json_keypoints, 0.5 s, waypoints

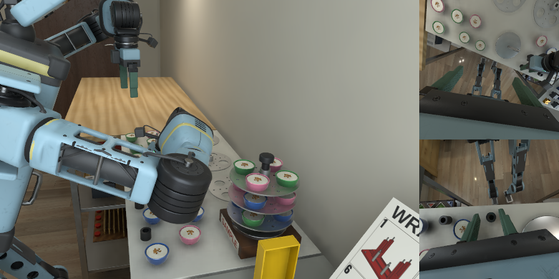R 326 -140 57, -57 1 -82, 2 100 0, 42. L 358 75 279, 0 0 -100, 0 -100 0, 110. Camera 139 -879 507, 43 82 -37, 89 -45 5
{"right": {"points": [394.9, -141.7, 155.1, 325.8, -170.8, 56.5, 327.0, -109.2, 56.7]}, "left": {"points": [358.0, 75.2, 398.8, 358.0, 10.2, 278.8, 358.0, 140.2, 278.8]}}

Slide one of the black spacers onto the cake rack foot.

{"right": {"points": [392.1, -140.3, 117.8, 322.9, -169.4, 19.2, 324.2, -107.8, 19.4]}, "left": {"points": [357.9, 75.1, 398.9, 357.9, 10.1, 278.9, 357.9, 140.1, 278.9]}}
